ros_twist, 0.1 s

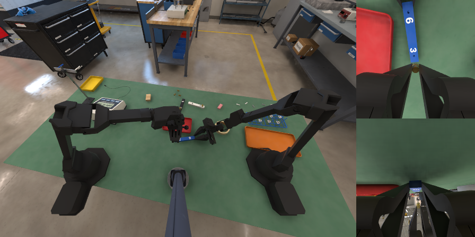R 227 -102 866, -13 82 -56, -99 -15 0, 19. L 207 12 921, 0 2 -100, -100 2 0, 11. Head 0 55. Camera -88 0 1508, 57 0 -82, 0 -100 0

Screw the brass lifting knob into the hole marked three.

right_twist: {linear: {x: 0.000, y: 0.000, z: 0.000}, angular: {x: 0.00, y: 0.00, z: 0.00}}
right_gripper: {position: 0.015}
left_twist: {linear: {x: 0.019, y: -0.019, z: -0.040}, angular: {x: -0.06, y: 0.01, z: 0.14}}
left_gripper: {position: 0.006}
head: {pan: 0.00, tilt: 0.00}
